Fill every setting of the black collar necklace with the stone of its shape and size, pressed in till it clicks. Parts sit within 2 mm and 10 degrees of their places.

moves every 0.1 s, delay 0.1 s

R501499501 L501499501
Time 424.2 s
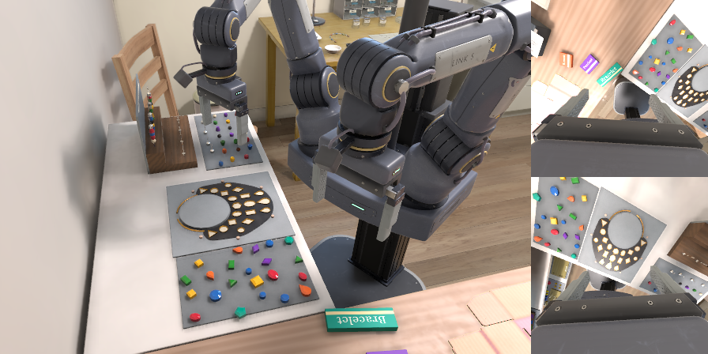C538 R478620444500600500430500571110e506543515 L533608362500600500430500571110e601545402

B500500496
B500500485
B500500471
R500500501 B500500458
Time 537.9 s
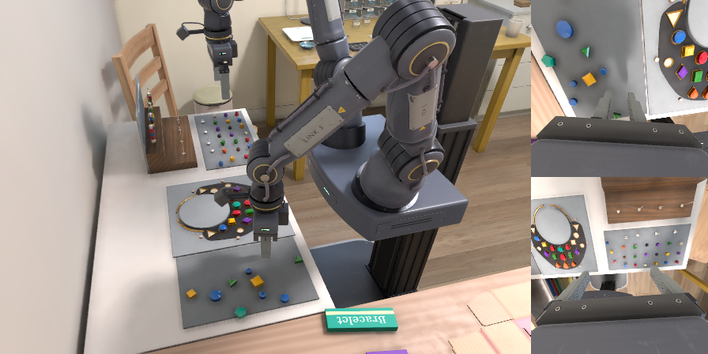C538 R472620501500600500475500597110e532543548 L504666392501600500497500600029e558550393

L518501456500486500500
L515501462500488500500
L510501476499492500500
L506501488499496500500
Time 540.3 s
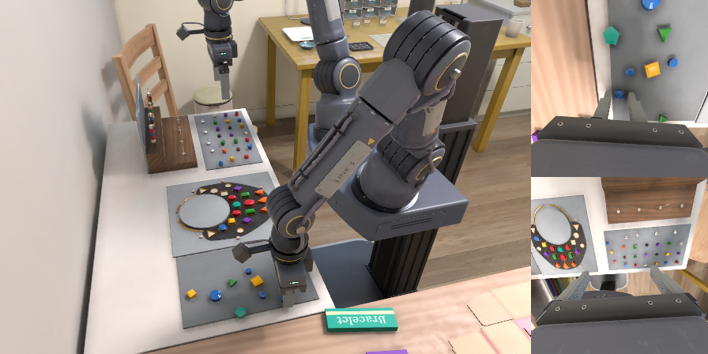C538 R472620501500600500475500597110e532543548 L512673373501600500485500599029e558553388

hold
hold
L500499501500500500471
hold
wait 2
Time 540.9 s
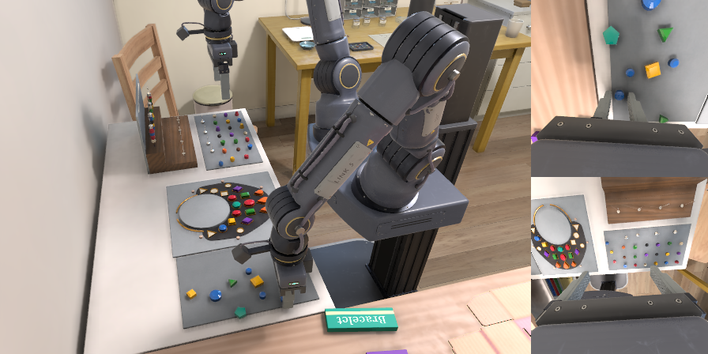C538 R472620501500600500475500597110e532543548 L512674373501600500485500599022e558553388

hold
hold
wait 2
L501493500
L500487501
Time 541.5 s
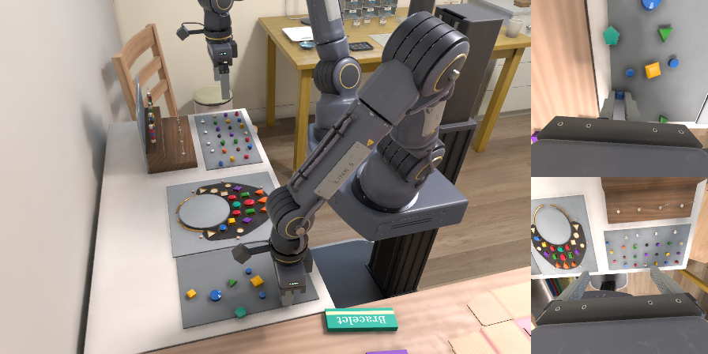C538 R472620501500600500475500597110e532543548 L512673373501600500485500599016e558553388

L497483507500499501500
L493482516500497500500
L486488530500493500500
L478495543500490500500
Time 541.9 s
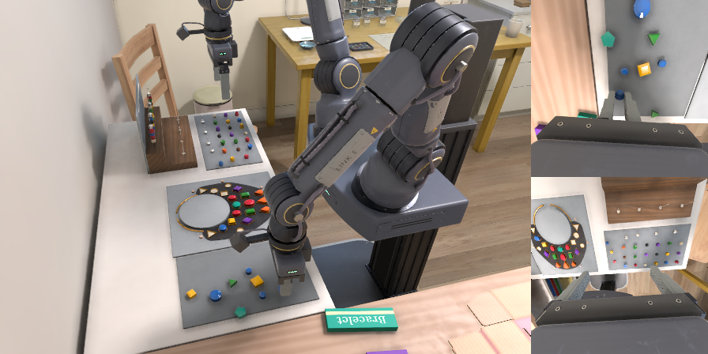C538 R472620501500600500475500597110e532543548 L509666377500600500482500598016e560550392

L474499552500488500500
L472500558500487500500
L472500558500487500500
L471499557501487500500e472505519
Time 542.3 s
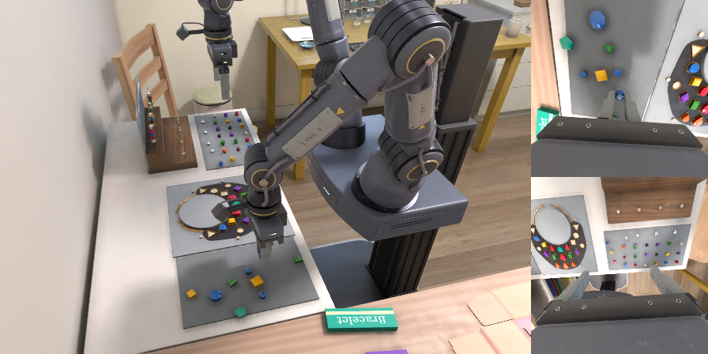C538 R472620501500600500475500597110e532543548 L499666397501600500467501594016e552550397

L470499558501487501500e471506521
L471499558500487501500
L471499558500487500500
L472500556501487500500
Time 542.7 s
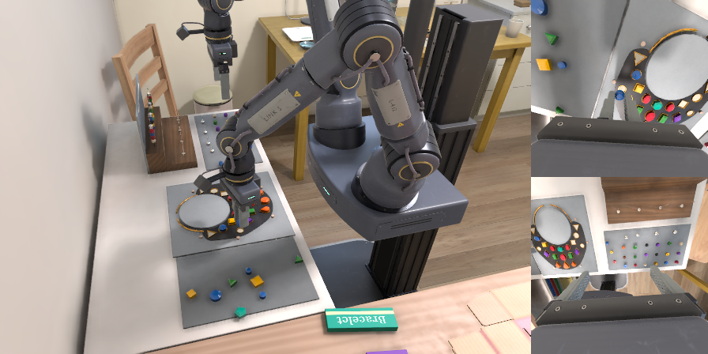C538 R472620501500600500475500597110e532543548 L484666426501600499447501585016e536553411

L471501557501486501500
L473501555500487501500
L476504549500489501500
L482507536500492501500
